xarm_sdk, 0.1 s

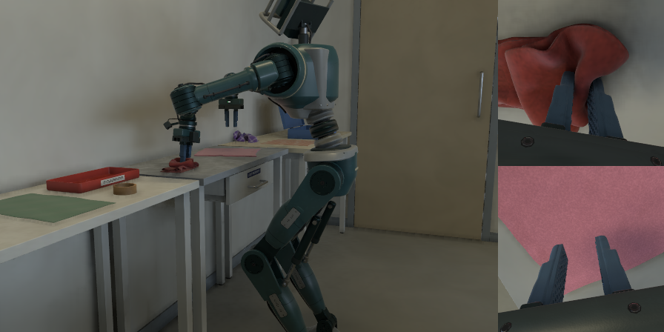R 463 -302 915, 0 1 -100, 100 0 0, 30. L 439 170 804, 3 14 -99, -14 -98 -14, 15. Base. Camera -451 1660 1048, 38 -91 -15, -92 -39 0
right.set_servo_cartesian([462.7, -302.4, 915.2, -180.0, -0.3, 89.9])
right.set_gripper_position(230)
left.set_servo_cartesian([438.7, 170.4, 803.8, -171.8, -0.7, -8.5])
left.set_gripper_position(116)
base.move(0.0, 0.0, 0.0)

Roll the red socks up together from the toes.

right.set_servo_cartesian([463.3, -302.5, 914.8, -179.9, -0.3, 89.9])
left.set_servo_cartesian([436.7, 173.2, 805.9, -174.3, -0.4, -7.4])
left.set_gripper_position(62)
base.move(-0.1, 0.1, 0.0)
